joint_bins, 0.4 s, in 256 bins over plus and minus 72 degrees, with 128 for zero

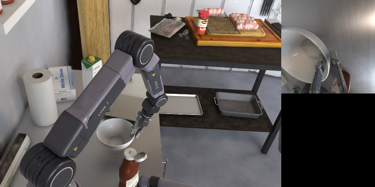R joints 18 53 102 24 40 -59, 405 -75 103, -12 31 -94, 33 -88 -33, 9. Camera -324 -305 894, 76 23 -61, 34 -94 7

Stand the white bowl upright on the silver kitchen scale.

128 128 128 129 128 128 0
